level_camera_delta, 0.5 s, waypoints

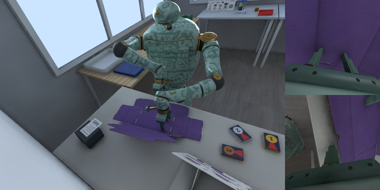R 2 709 755, -16 92 -37, -35 -40 -84, 0. L 24 713 537, 0 100 0, 41 0 91, 59. Base. Camera 1508, -10 65 75, 99 15 0

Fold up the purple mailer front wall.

R478467455493500503500 L501508501500500500501
